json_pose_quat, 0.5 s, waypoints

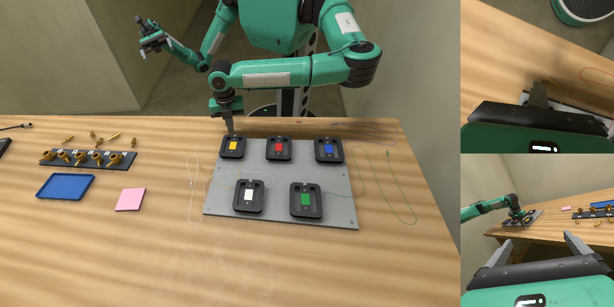R 575 -229 185, 39 91 -16, 90 -41 -14, 110. L 614 222 30, 0 0 -100, -72 69 0, 0. Camera 1005 723 586, -40 -55 -74, -71 70 -13
{"right": {"position": [0.575, -0.229, 0.185], "rotation": [0.396, -0.664, -0.371, -0.515], "gripper": 0.110}, "left": {"position": [0.614, 0.222, 0.030], "rotation": [0.000, 0.393, -0.919, -0.001], "gripper": 0.000}}

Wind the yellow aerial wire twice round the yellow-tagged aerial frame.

{"right": {"rotation": [0.396, -0.663, -0.371, -0.515]}, "left": {"position": [0.615, 0.222, 0.025], "rotation": [0.001, 0.548, -0.837, -0.001], "gripper": 0.001}}
